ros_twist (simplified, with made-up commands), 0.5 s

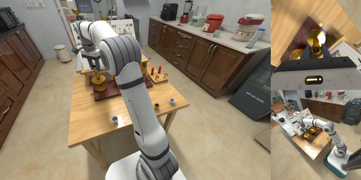R 639 123 193, 0 0 -100, 73 68 0, 39. Base. Head -23 43. Camera 0 118 550, 67 -29 -68, -39 -92 0

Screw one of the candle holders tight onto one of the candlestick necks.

twist: {linear: {x: 0.000, y: 0.001, z: 0.000}, angular: {x: 0.00, y: 0.00, z: 1.49}}
gripper: {position: 0.039}
cmd_vel: {linear: {x: 0.000, y: 0.000}, angular: {z: 0.000}}
head: {pan: 0.00, tilt: 0.00}
